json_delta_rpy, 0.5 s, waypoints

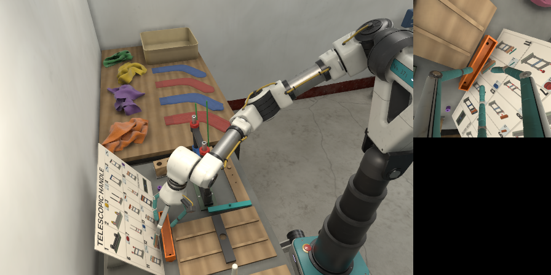R 719 29 87, 31 5 -95, 94 15 31, 53, tips 0 -33 200, 28 16 199, -28 16 199. Base. Camera 610 594 951, -6 -76 -65, -100 10 -2

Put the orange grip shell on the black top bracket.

{"arm": {"position": {"x": -1.1, "y": 3.8, "z": -47.7}, "rotation": {"roll": -1.8, "pitch": 8.7, "yaw": -0.6}, "grip": 0.38, "thumb": {"thumb_x": 0.0, "thumb_y": -5.8, "thumb_z": 0.0}, "index": {"index_x": 5.3, "index_y": 2.9, "index_z": 0.0}, "middle": {"middle_x": -5.4, "middle_y": 3.1, "middle_z": 0.0}}, "base": {"forward": 0.0, "left": -0.2, "turn_left": 0.0}}
